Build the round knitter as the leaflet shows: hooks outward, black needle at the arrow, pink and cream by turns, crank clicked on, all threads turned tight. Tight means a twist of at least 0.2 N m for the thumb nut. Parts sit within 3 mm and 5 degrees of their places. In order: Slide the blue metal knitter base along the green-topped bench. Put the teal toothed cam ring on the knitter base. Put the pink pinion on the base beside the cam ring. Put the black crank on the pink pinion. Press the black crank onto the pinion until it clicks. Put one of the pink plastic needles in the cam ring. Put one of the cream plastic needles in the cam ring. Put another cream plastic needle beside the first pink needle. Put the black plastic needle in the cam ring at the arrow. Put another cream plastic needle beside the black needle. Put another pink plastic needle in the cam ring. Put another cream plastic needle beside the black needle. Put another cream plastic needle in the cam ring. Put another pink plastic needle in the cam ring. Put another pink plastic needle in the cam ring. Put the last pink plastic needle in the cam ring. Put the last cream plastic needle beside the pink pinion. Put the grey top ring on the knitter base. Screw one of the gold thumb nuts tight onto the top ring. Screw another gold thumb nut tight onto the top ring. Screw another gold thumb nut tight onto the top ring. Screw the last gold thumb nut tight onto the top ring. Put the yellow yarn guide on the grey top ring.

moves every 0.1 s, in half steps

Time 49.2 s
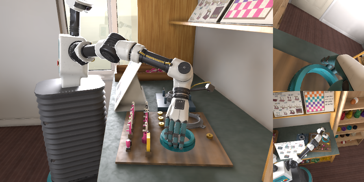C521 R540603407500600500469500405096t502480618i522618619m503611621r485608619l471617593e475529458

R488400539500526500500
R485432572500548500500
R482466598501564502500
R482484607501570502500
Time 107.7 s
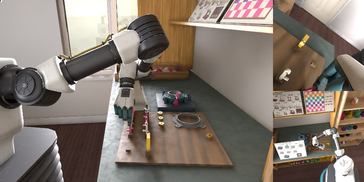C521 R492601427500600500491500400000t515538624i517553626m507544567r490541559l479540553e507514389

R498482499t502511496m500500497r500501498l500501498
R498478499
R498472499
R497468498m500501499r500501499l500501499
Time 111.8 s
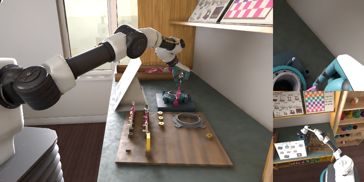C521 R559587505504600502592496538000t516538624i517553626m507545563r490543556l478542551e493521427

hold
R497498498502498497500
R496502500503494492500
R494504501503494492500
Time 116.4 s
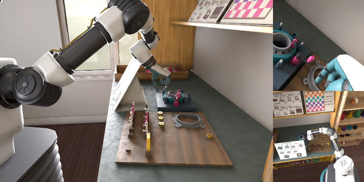C521 R528584474502600501600498508011t515528624i516565625m506544574r490540566l478539559e494497401

R409516408497526505500
R415530414498526503500
R436556437498520503500
R465580466
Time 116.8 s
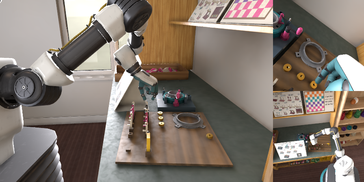C521 R512589458501600501600499492011t515528624i516565625m506544574r490540566l478539559e495496395

R487586487
R496572495
R497540498
R497516498
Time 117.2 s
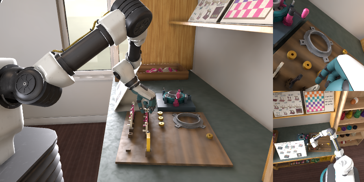C521 R511604457500600500600500491011t515528624i516565625m506544574r490540566l478539559e495500403

hold
hold
hold
hold
hold
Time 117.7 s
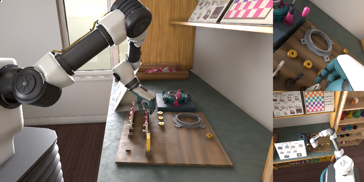C521 R511604457500600500600500491011t515528624i516565625m506544574r490540566l478539559e495500403

R499496502
hold
hold
hold
Rt500505500i500497500
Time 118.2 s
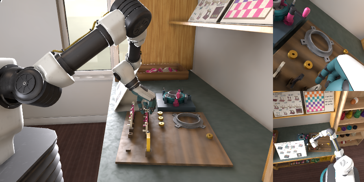C521 R511604457500600500600500491011t515528624i516565625m506544574r490540566l478539559e495500404

hold
hold
Rt500504500i500497500
Rt500504500
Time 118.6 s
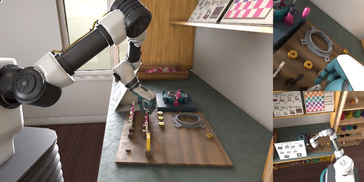C521 R511604457500600500600500491003t515534624i516562625m506544574r490540566l478539559e495500404

Ri500497500
Rt500504500i500497500
Rt500504500i500497500
Rt500504500i500497500
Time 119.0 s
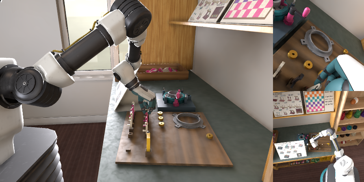C521 R511604457500600500600500491000t515538624i516559625m506544574r490540566l478539559e495500404

Rt500500499i500499500
Rt500504498i501495498m500500499r500500499
Rt501508497i502491497m500500497r500500497l501500497
Rt501511497i502490497
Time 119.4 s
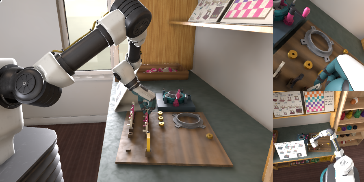C521 R511604457500600500600500491000t515539624i516557625m506544573r490540564l479539558e495500404

Rm500500497r500500497
Ri501491497m500500497r500500497l501501497
Rm500500497
Rm500500497r500500497
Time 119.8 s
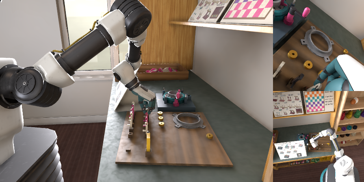C521 R511604457500600500600500491000t515539624i516558625m506544569r490540561l479540554e495500404

Rm500500497r500501497l500500498
R498492499
R498488499m500500497r500501497l500500498
R497482498
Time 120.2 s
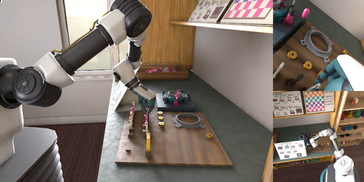C521 R511603457500600500600500491000t515539624i516558625m506544566r490541558l479540552e495500403

R497478498m500500497r500501498l500501499
R497470498
R498466499
R498450499m500501499r500501499l500501499
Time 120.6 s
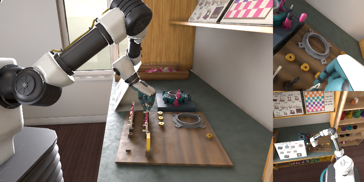C521 R511599457500600500600500491000t515539624i516558625m506544564r490542557l478541552e495499400

R498432499
R498406499500502500500
R502390497498504499500
R520404491499522497500
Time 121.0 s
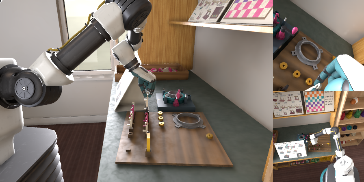C521 R512581457500600500599500489000t515539624i516558625m506545563r490543556l478542551e494494392

R542434486499544497500
R558468483499560497500
R563486483498566496500
R556496483498566496500
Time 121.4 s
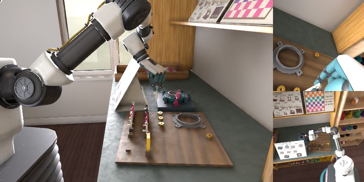C521 R522575454501600499590498457000t515539624i516558625m506545563r490543556l478542551e494494393

R549496484496566495500
R542496486496566495500
R540496490498566496500
R528496494499548497500
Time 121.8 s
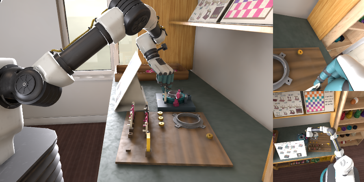C521 R532575452503600496558495419000t515539624i516558625m506545563r490543556l478542551e494498402

hold
hold
hold
hold
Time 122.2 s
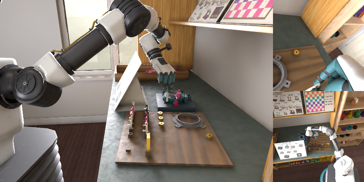C521 R533575452503600496554495416000t515539624i516558625m506545563r490543556l478542551e494499404

R498498499
B503501499
B508502497
B514504495
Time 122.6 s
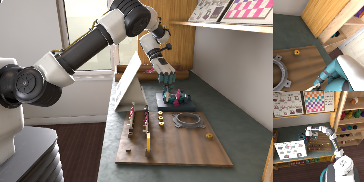C521 R533575452503600496554495416000t515539624i516558625m506545563r490543556l478542551e494500405

B519506494
B524507492
B528508490
B533509488
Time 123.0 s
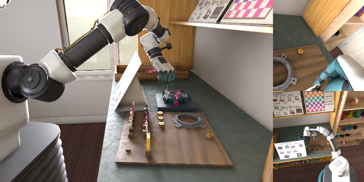C521 R534575460503600496552495415000t515539624i516558625m506545563r490543556l478542551e494500413

B537511487
Rt502509497 B541512486
B544513485
B546513484
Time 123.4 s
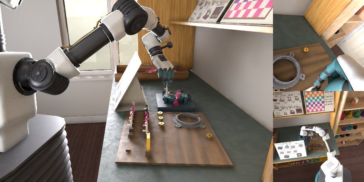C521 R535575471503600496548495413000t516539624i516558625m506545563r490543556l478542551e494500425

B550514482
B552515482
B553515481
B553515481
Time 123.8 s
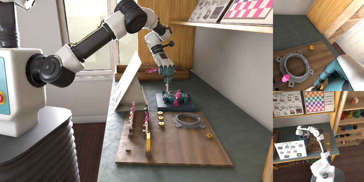C521 R538575485503600495544495410000t516539624i516558625m506545563r490543556l478542551e494500441

B555515481
B554515482
B554515481
Rt501510497i501490497 B552515481
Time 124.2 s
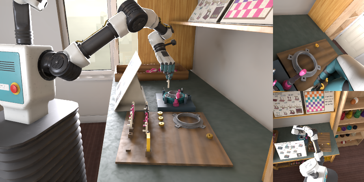C521 R542575500502600495539495408000t516539624i516558625m506545563r490543556l478542551e495500458

B551515482
B549514483
B546513484
B543512485
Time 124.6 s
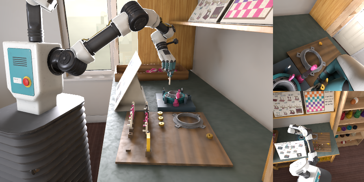C521 R546575512502600495534495406000t516539624i516558625m506545563r490543556l478542551e497500473

B540512486
B535510488
B532509489
B527508490
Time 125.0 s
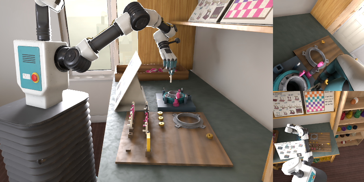C521 R549575522502600495531495405000t516540624i516558625m506545563r490543556l478542551e499500484

B522507492
B517505494
B512504496
B507502497
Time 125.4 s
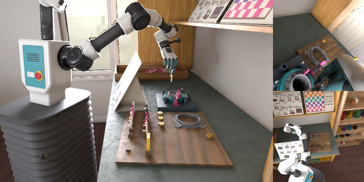C521 R550575526502600495529495405000t516540624i516558625m506545563r490543556l478542551e500500490

hold
hold
hold
hold
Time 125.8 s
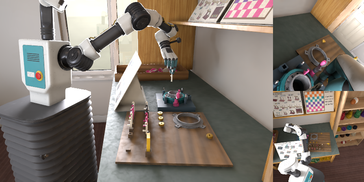C521 R550575525502600495529495405000t516540624i516558625m506545563r490543556l478542551e500500490

hold
R504498501498520499500
R511500499498542499500
R516512503496554499500t500510497i502489496
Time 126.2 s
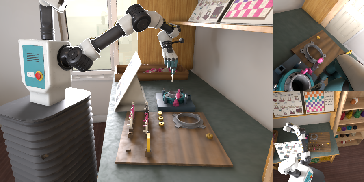C521 R552575526501600494512494401000t516539624i516558625m506545563r490543556l478542551e501501494

R513526504496550499500
R507546504498534499500
R502558501500516500500
R497556497
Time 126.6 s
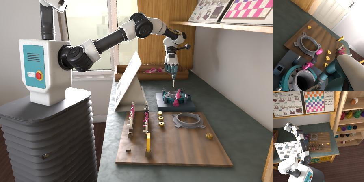C521 R554584526500600492493492401000t515539625i516557625m506545563r490543556l478542551e504509502

R497544497
R496524499
hold
hold
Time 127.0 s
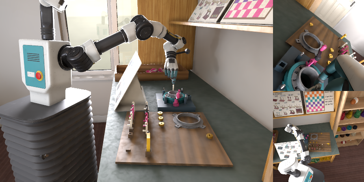C521 R554590526499600492493492401000t515539625i516557625m506545563r490543556l478542551e505512503

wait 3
R497498497501500498500
R495502494503500497500
R495506494504500495500
R495506494
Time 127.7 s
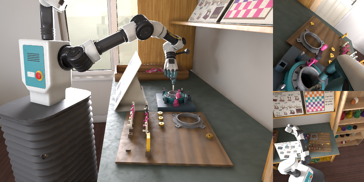C521 R553591526501600494492494400000t515539625i516557625m506545563r490543556l478542551e505512502

R497506497
R496508499
R496510499
R496508499
